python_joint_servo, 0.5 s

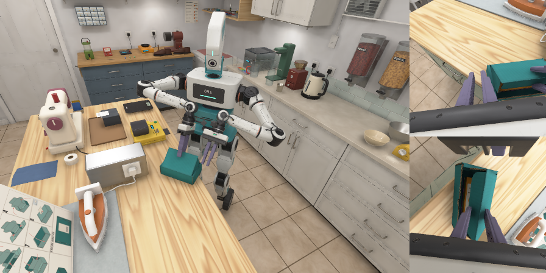R joints 100 15 -97 107 68 -85 4, 494 -6 112, 50 0 -87, 87 1 50, 33. L joints 63 43 -64 130 36 -93 75, 510 144 122, 69 -6 -72, 0 -100 7, 16. Torso joints 397. Base. Camera 1253 421 874, -75 -29 -59, -39 92 4
right.servo_j([1.737, 0.268, -1.692, 1.871, 1.180, -1.477, 0.065])
right.gripper.move(0.033)
left.servo_j([1.103, 0.751, -1.120, 2.272, 0.636, -1.629, 1.300])
left.gripper.move(0.016)
torso.move(0.397)
base.move(0.000, 0.000, 0.000)

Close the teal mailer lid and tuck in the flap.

right.servo_j([1.719, 0.233, -1.832, 2.048, 0.881, -1.518, 0.336])
right.gripper.move(0.045)
left.servo_j([1.290, 0.612, -0.987, 1.875, 1.219, -1.778, 1.112])
torso.move(0.396)
